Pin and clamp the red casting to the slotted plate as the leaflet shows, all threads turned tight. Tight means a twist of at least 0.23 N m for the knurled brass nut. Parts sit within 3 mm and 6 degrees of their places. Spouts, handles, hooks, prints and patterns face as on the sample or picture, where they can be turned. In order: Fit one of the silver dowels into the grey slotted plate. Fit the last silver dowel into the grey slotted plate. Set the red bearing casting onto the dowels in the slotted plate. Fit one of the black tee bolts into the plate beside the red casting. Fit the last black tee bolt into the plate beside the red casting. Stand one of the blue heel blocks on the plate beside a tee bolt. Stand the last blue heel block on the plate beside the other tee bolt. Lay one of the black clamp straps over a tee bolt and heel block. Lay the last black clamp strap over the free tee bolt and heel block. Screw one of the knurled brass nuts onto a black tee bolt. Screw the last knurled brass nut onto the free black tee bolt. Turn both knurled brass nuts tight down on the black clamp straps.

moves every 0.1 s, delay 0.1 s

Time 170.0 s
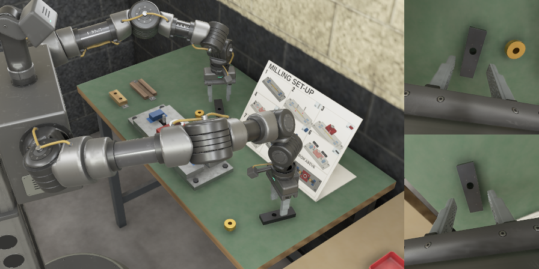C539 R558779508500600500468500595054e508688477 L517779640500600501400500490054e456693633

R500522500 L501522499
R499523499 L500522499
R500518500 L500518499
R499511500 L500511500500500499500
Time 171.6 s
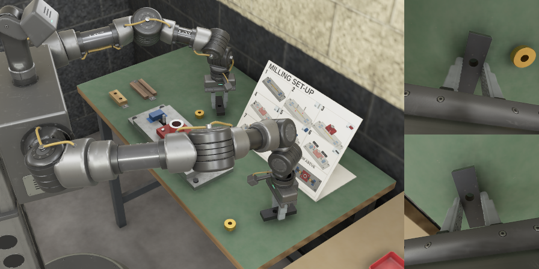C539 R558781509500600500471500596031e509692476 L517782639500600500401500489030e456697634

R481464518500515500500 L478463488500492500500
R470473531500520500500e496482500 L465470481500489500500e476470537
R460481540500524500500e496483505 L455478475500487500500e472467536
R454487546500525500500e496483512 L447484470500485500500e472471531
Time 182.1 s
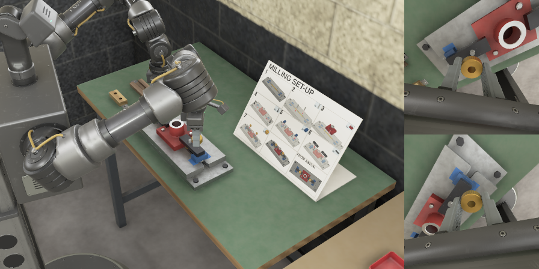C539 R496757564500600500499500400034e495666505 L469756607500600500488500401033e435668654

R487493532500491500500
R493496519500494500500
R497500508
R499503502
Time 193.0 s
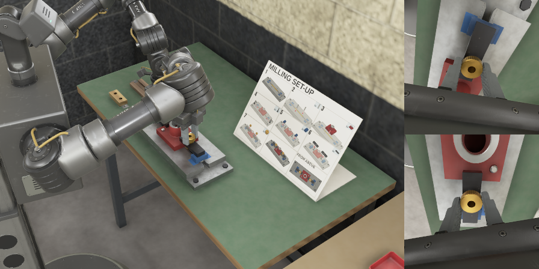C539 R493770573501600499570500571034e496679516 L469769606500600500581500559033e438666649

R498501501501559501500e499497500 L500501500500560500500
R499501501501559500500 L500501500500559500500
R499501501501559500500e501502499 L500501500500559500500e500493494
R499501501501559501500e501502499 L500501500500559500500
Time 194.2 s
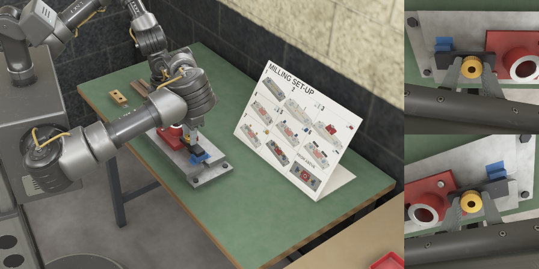C539 R492770573499600499553500415034e498682516 L468769607500600501539501408033e438661645

hold
R500500500500499500500
R499499500500495500500 L500499500500496500500
R499499500500476500500e497492501 L500499500500476500500e500500501
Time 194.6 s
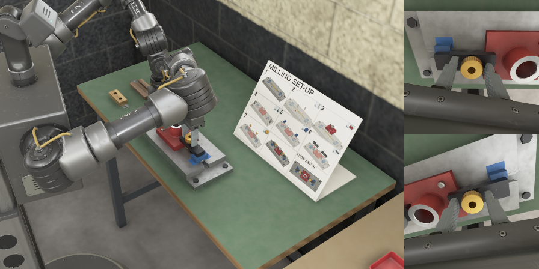C539 R492770573499600500553500415045e498682515 L468770607500600501539501408044e438662645

R500500500500455500500 L500499500500454500500
R500500499500444500500 L500500500500443499500
R500500499501441501500e495486502 L500500500500441499500e500505505
R500500500501440501500 L500500500500441500500
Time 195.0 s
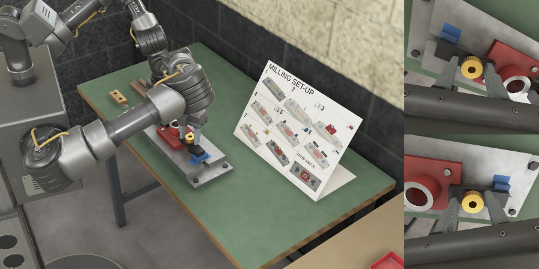C539 R492770573499600499589500454045e496679516 L469769607500600500580500440044e438663646

R501499500501440500500 L500500500500440500500
R500500500500441500500 L500500500500440500500e500505503
R500500500500441500500e491486505 L500500500500441499500
R499500500500441500500 L500500500500441499500
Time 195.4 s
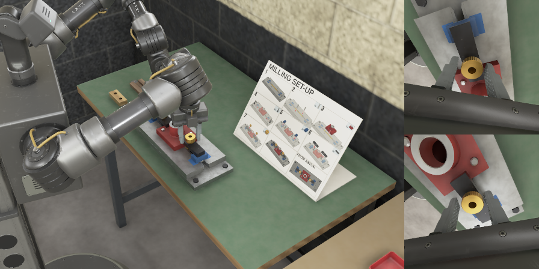C539 R492770573499600499589501546045e493672518 L469770607500600500595500531044e438665648

R500499499501441500500 L500499500500441500500
R500499499501441501500e491486505 L500500500500441500500
R500500500500441500500 L500500499500441500500
R500499500500441500500 L500500500501440500500e501503501
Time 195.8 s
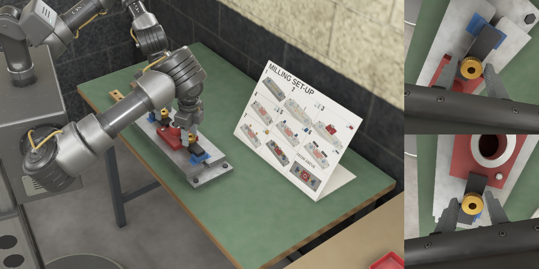C539 R492770573499600499535501594045e490668519 L469769607500600500549500587044e438667650

R500500500500441500500e495494503 L499500500500440500500
R500500500501441500500 L500499500500441500500
R500500500501440501500e501500499 L500500499500441500500
R500500500500440500500e501501499 L500500500500440500500
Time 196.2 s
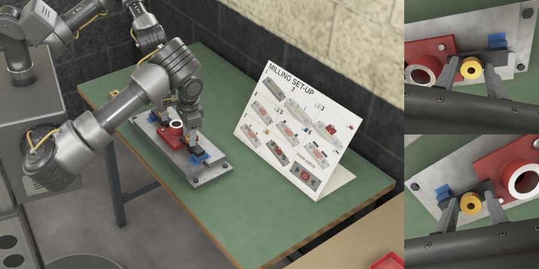C539 R492770573500600499453501588045e487664521 L468769607500600500467500594044e438669651

R501500500500440500500e501501499 L500500500500440500500
R500499500500441500500e501501499 L500500500500441500500
R500499500500441500500 L500500499501441500500
R500500499500440500500e500499499 L500500500501440500500e501504501
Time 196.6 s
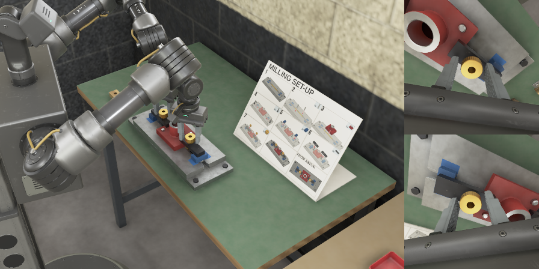C539 R492770573500600499401500512045e487664521 L469769607500600500404500528044e439673652

R500500500500440500500 L500499499500440500500
R500500500500441501500e502501498 L499500500500441500500
R500499500500441500500e502501498 L499500500500441500500
R500500500500441500500e502501497 L500500500500441500500
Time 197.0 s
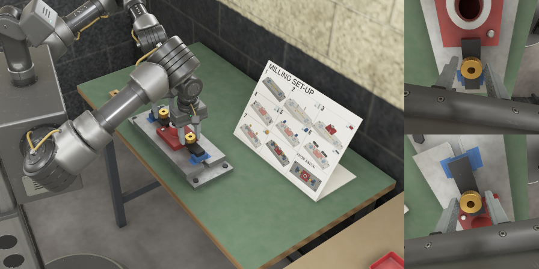C539 R492770573501600500419500441045e487664521 L468769606500600500411500455044e439674653

R500500500500441500500 L500500500500441500500
R499500500500440501500 L500500500500440500500e500504502
R499499500500445500460 L500499500500445500460
R500499500500465500460 L500499500500464500460
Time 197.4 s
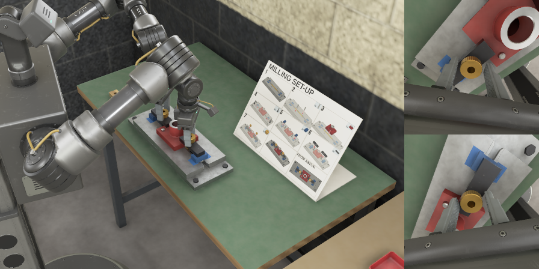C539 R492770573500600500501500400045e485662522 L469769607500600500485500401044e439677654

R500500500500486500460 L500500500500486500460
R500501499500497500460 L500500499500498500461
R500501500500500500490
R500501500500501500490
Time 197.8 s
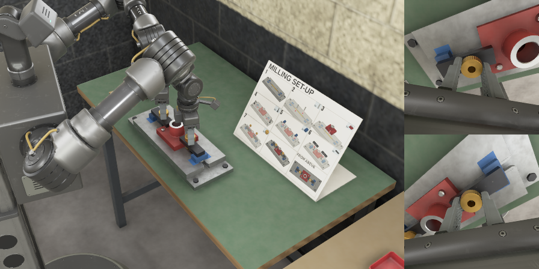C539 R492769573501600501523501403033e484661522 L468769607500600500507500400033e439677655

R500501500500505500490 L500500500500504500500
R500501500500524500500 L500500500500524500500
R500501500500545501500 L500500500500545500500e500495497
R500501500500557501500 L500501500500557500500
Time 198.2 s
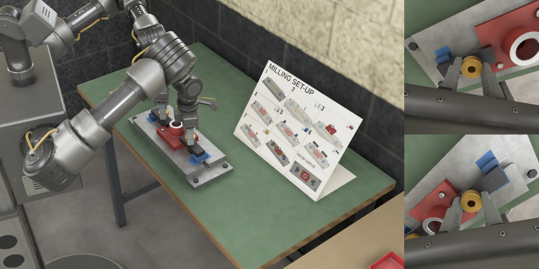C539 R492769573501600501501501400033e486663521 L468769607500600500484500401033e439676654

R500501499500560500500 L500501500500559500500
R500501499500560500500 L500501500500559500500e500494496
R499501499500560501500 L500501499500559500500
R499501499500560501500 L500501499500559500500
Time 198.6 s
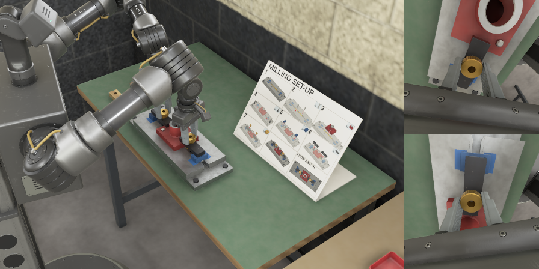C539 R492769573501600500426501433033e490668518 L469769607500600500415500447033e439674653

R499501499500559501500 L500501499500559500500e500495497
R499501499500560501500 L500501500500560500500
R498501499500560501500e506512498 L499501500500558500500
R499501499500560501500 L499501499500559500500
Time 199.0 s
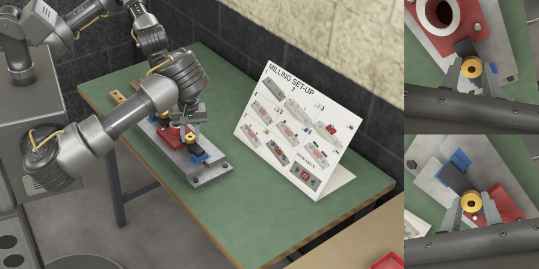C539 R493769573501600500401501511033e494673517 L469769607500600500404500528033e438672652

R498501499500560501500 L499501499500560500500e500494496
R498501499500560501500 L499501500500559501500
R498501500500560501500 L499501500500559501500
R499501500500559501500e503507499 L499501500500559501500e499495497
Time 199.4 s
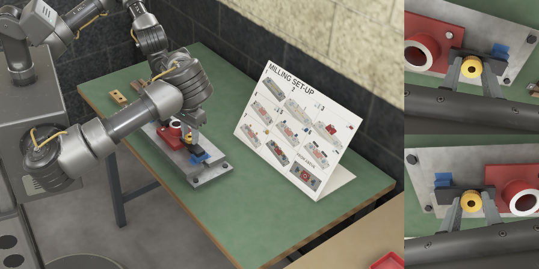C539 R492769573501600500435501576033e495677516 L469769607500600500448500586033e438670651

R499501500500559501500e501503499 L499501500500559500500
R499501500500560501500e501502499 L499501500500558500500
R499502500500560501500e501502499 L499501500500559500500
R499502500500560501500e501501499 L499501500500559501500
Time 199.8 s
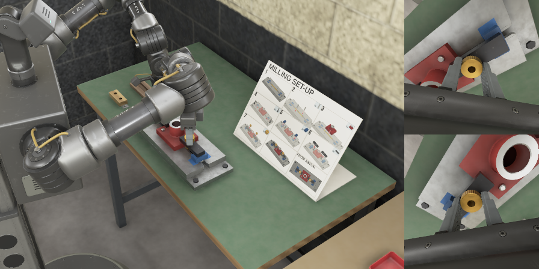C539 R492770573500600500525500597033e496679516 L469769606501600500540500592033e438667649

R498502500500560501500e501500498 L499501500500559501500
R498502500500559501500 L500501500500559500500
R498502500500559501500e501502499 L500501500500560500500
R499502501500560501500 L500501500500559500500
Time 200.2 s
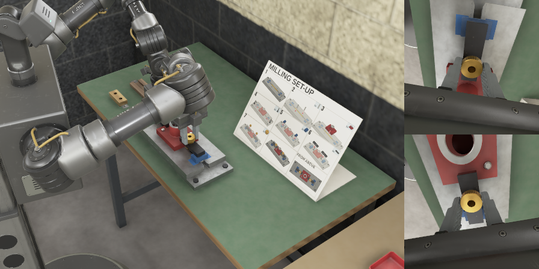C539 R492770573500600500584500555033e497679516 L469769606500600500591500541033e438665648

R499502501500560501500e500500501 L500501500500559500500e500494495
R499502501500560501500e500501500 L500502500500559500500
R499502500500560501500 L500502500500560500500
R499502500500559501500e502505499 L500502500500559500500
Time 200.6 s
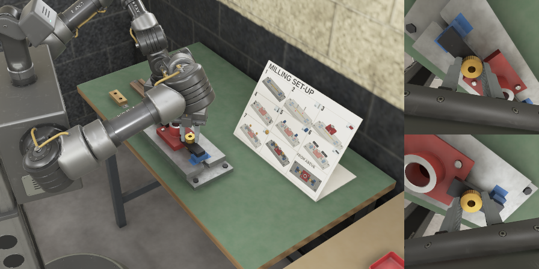C539 R492770573500600500596500473033e497679516 L469769606500600500591500458033e438663646

R499502501501555501500e501502500 L500502500500556500500
R499502501500536500500 L500502500500537500500
R499502501500515501500
hold
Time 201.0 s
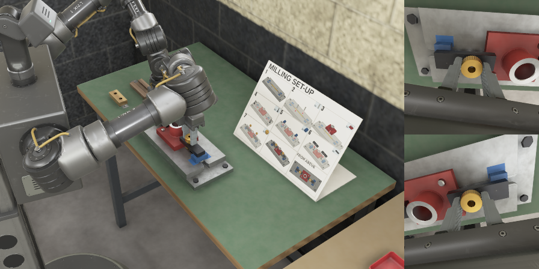C539 R492770573501600500555500416033e497681516 L468770606500600500540500408033e438661645

hold
hold
R500502501500499500512 L500502500500500500512
hold
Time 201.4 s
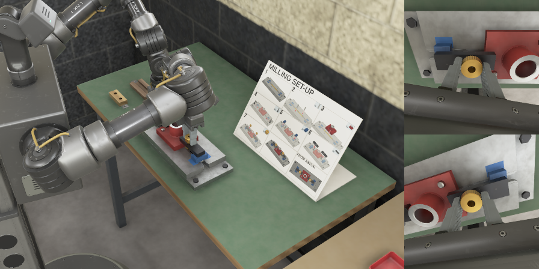C539 R492770573500600500552500415033e497681515 L468770606500600500538500407033e438661645

hold
R500501500
hold
hold
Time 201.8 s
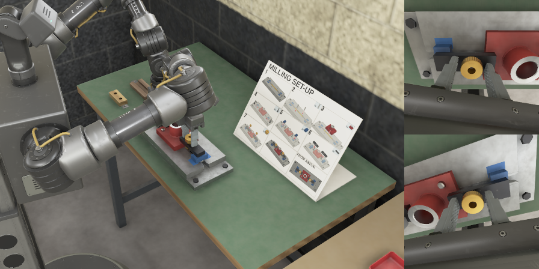C539 R492770573500600500553500415045e497681515 L469770607500600500538500408045e438662645

R500499500500488500500 L500499500500487500500
R500500500500466500500 L500499500500466500500
R500500500500450500500e496489502 L500500500500450500500e500503504
R500500500500444500500 L500500500500444500500
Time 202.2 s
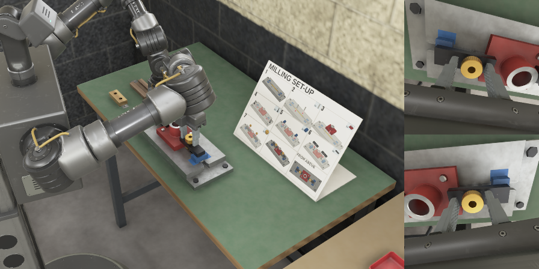C539 R492770573500600500582500443045e496679516 L469770607500600500572500430045e438663646

R500499500500443500500 L500500500500443500500
R500500500500443500500e493486504 L500500500500443499500e500505504
R500500500500443500500 L500500500500443499500
R500500499500444500500 L500500500500443500500
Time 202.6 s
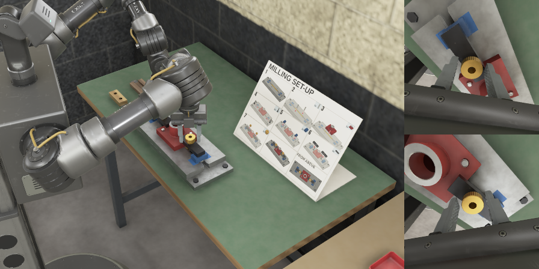C539 R492770573500600500598500521045e494673517 L469770607501600500600499505045e438665648

R499500500500443500500 L499500500500442500500e500505503
R500500500499443500500e490486506 L500500500500443500500
R500499500500443500500 L500499500500444500500
R500499500500443500500 L500499500500443500500
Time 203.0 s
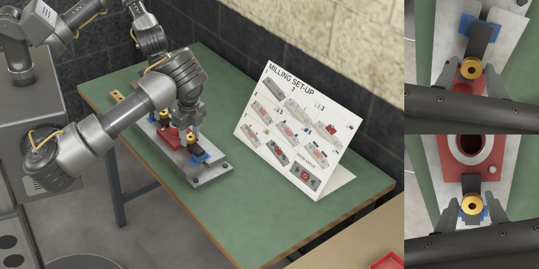C539 R492770573500600500551501586045e490668519 L469770607500600500564500577045e438667649

R500500500500444500500e490487506 L500500499500443500500e501504502
R500500500500443500500e494492504 L500501500500443500500
R500499500500442500500 L500500500500443500500
R500500500500443500500e500500500 L500500500500444500500
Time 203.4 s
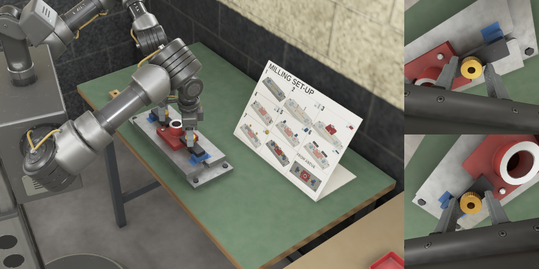C539 R492770573500600499473501596045e487665521 L469770607500600500489500599045e438669650

R500500500500455500460 L500500500500456500460
R500500500500478500460 L500500500500479500460
R500500499500493500460 L500500499500494500460
R500500499500499500460
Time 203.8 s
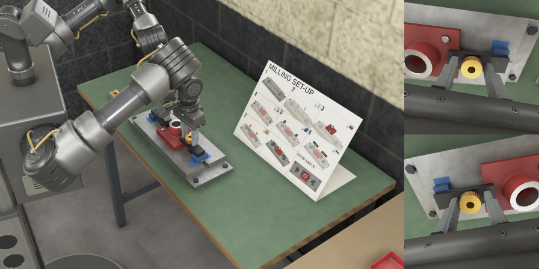C539 R492770573500600499437501577033e487665521 L469770607500600500451500587033e438670651

R500500500500500500490 L499500500500500500467
R500500500500501500490
R500500500500513500490 L499500500500513500500
R500500500500536500500 L500500500500536500500
R500500500500553500500 L500500499500553500500e500493494
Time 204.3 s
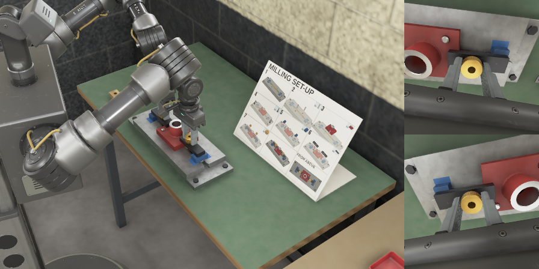C539 R492770573500600499447501585033e489666520 L469770607500600500463500593032e438670651

R500500500500558500500 L500500499500558500500
R499500500500559500500 L500500499500559500500
R499500500500560500500 L499500500500560500500
R499500500500559501500e508513496 L499500500500560500500e499494496
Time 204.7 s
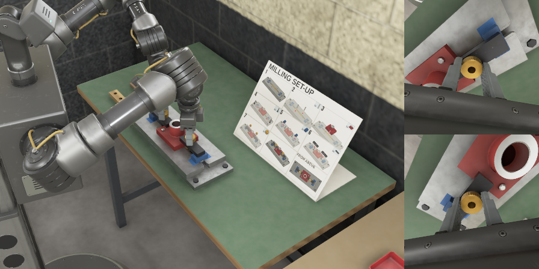C539 R492770573501600500528500596033e493672518 L469770607500600500544500590032e438668650

R499500500500559501500 L499500500500559500500
R499500500500559501500 L500500500500559500500
R499500500500560501500e507513496 L500500500500560500500e500494495
R498500500500560501500 L500500500500560500500
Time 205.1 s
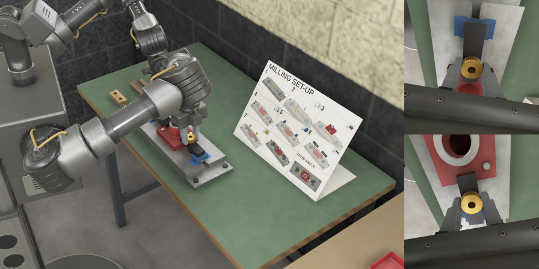C539 R493770573500600500590500543033e496678516 L469770607500600500597500526032e438665648

R498500500500559500500e504508497 L500500500500559500500
R498500500501560501500e502503498 L500500500500560500500
R499500500501559501500 L500500500500560500500
R499500500500546501500 L500500500500546500500
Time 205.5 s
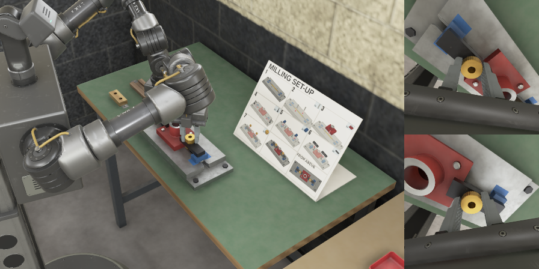C539 R493770573500600500591500460033e497680516 L469770607500600500583500444032e438663646

R499500501500524501500 L500500500500524500500
hold
hold
hold
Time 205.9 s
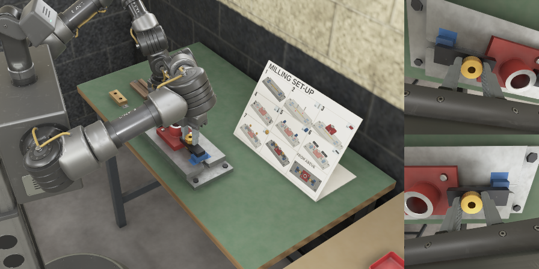C539 R493770573500600500574500433033e497682516 L469770607500600500561500421032e438663646

R499500501501500501512 L500500500500500500512
hold
hold
hold
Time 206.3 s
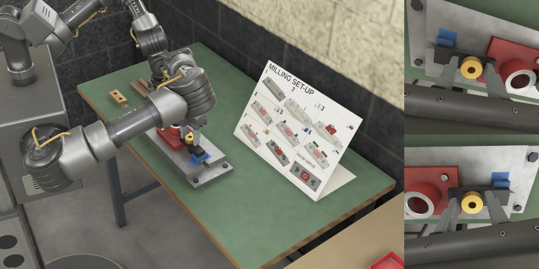C539 R492770574499600500574501433045e498682515 L469770607500600500561500421044e438663646

R499500499500487500500 L499500500500487500500e499499499
R499500499500464500500e496490502 L499500500500465500500
R500500500500447500500 L500500500500448500500
R500499500500442500500 L500500500500442500500
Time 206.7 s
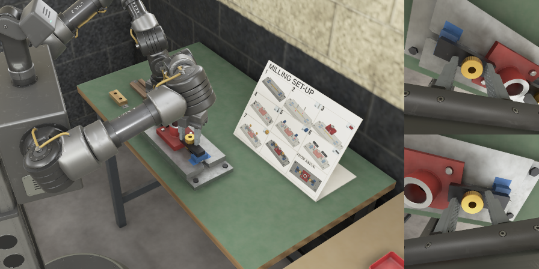C539 R492770573499600500592501461045e497680516 L469770607500600500583500445044e438663646

R500500500500442500500e493486504 L500500500500441500500e500505504
R501499500500441500500 L500499500500441500500
R500499499500441500500 L500499500501441500500
R499500500500441500500 L500500500501440500500e501505503
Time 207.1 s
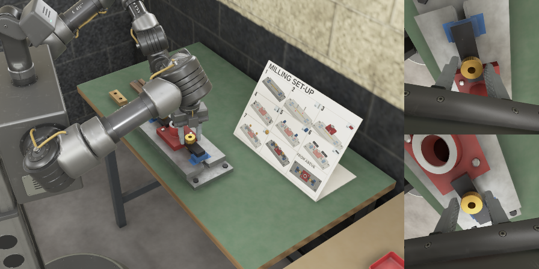C539 R492770573499600499585501552045e494674518 L468770607500600500593500536044e438666648

R500500500500441500500 L500500499500441500500
R500500500500441500500e490485505 L500500500500441499500
R500499500500441500500 L500500500500441500500
R500499500500441500500 L499500500500441500500e501504502
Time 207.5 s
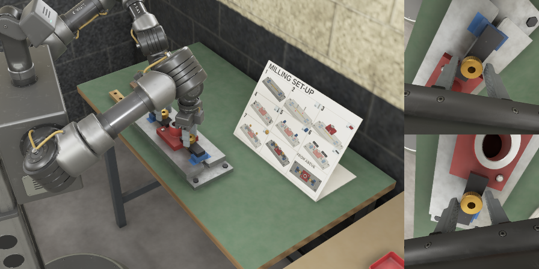C539 R492770573500600499528501596045e491670519 L469770607500600500545500589044e438668649

R500499500500441500500 L499500500500440500500
R500500499500441500500e496494502 L500500500501441500500
R500500499500441501500e500499499 L500500500500441500500
R500500500500441501500e500500499 L500499499500442500500
